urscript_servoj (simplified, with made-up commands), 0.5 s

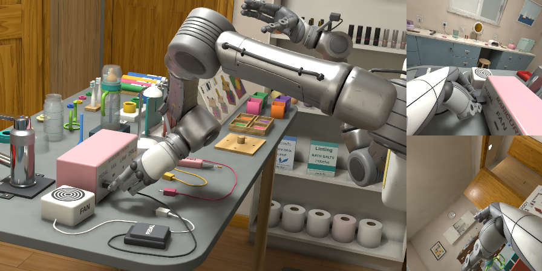R joints 19 27 39 120 -114 53 -125, 575 -365 384, 65 76 8, 70 -63 34, 104, tips 9 -10 133, 25 112 135, 7 113 135, -11 113 131. L joints 102 21 -118 80 -110 89 19, 698 126 43, 72 13 -68, 17 -99 0, 5, tips 16 -34 134, 17 -64 135, 7 -47 70, -11 -45 62. Torso joints 674. Camera -20 1338 652, 37 -87 -32, -91 -41 7
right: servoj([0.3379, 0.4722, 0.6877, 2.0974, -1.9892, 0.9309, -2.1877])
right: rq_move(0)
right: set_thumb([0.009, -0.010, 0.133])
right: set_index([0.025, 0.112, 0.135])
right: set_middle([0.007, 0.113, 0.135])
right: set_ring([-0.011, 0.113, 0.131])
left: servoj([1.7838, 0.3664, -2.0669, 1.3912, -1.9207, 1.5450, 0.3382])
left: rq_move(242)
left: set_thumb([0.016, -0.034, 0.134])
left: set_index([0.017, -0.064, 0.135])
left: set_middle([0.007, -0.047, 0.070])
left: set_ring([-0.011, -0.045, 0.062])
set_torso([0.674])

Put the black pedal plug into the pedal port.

right: servoj([0.3378, 0.4722, 0.6880, 2.0983, -1.9892, 0.9313, -2.1871])
left: servoj([1.8150, 0.3880, -2.0605, 1.4620, -1.9107, 1.5635, 0.3624])
left: rq_move(228)
left: set_thumb([0.015, -0.029, 0.133])
left: set_index([0.016, -0.070, 0.135])
left: set_middle([0.007, -0.048, 0.072])
left: set_ring([-0.011, -0.045, 0.064])
